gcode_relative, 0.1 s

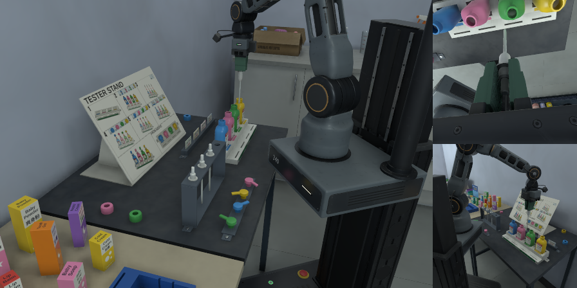R 157 -408 294, 0 1 -100, -58 -81 -1, 13. Base. Camera 662 788 609, -30 -85 -44, -95 32 2

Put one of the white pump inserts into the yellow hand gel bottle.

G91 G1 X-12.9 Y-19.0 Z0.4 A0.0 B0.0 C0.0 S7.3
